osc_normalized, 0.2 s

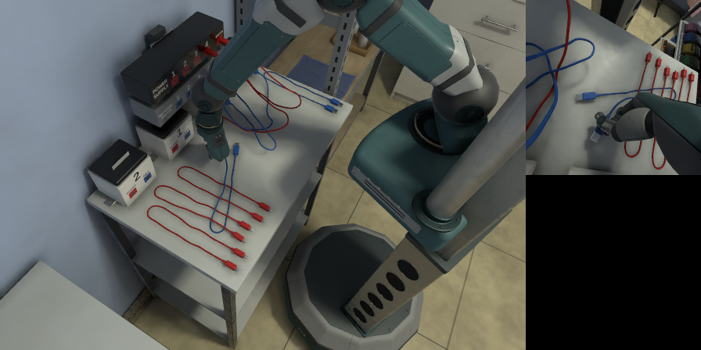R 455 356 44, 63 1 -78, -78 4 -63, 0, tips 49 54 113, 21 46 120, 5 40 64. Base. Camera -109 656 841, 42 -38 -82, -61 -79 5

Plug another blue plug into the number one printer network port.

[0.069, 0.052, -0.017, 0.002, -0.023, 0.275, 1.00, 0.000, 0.000, 0.000, 0.000, 0.000, 0.000, 0.000, 0.000, 0.000, 0.000, 0.000, 0.000]
